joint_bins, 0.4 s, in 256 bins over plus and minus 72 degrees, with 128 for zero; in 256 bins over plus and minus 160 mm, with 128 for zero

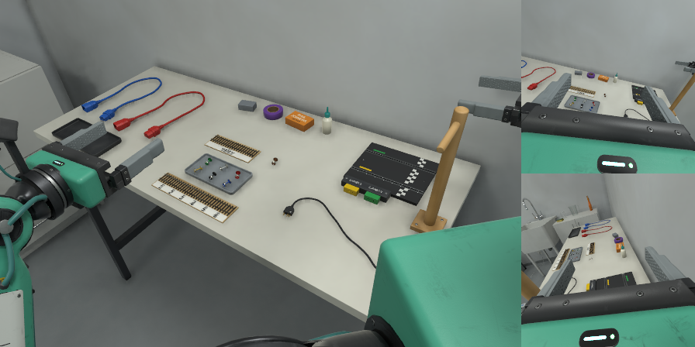R joints 15 30 2 126 -113 54 -14, 590 -220 1039, 74 67 -11, 66 -75 -5, 110. L joints -2 44 35 126 -83 57 -25, 506 396 1108, 78 -62 -7, -62 -79 2, 110. Torso joints 582. Camera -1 239 1433, 76 -6 -65, -14 -99 -8

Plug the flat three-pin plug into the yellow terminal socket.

128 128 128 128 128 128 128 255 128 130 126 130 124 127 132 243 128
